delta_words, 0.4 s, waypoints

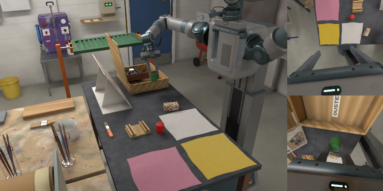R 47 652 1516, 14 91 -40, 94 0 34, 43. L 331 350 952, 0 100 0, -45 0 89, 128. Base. Camera 791, -2 47 88, 100 4 0

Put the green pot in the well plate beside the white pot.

R left 67 up 2 away 57 cw 30 close 10 L right 0 B500500500
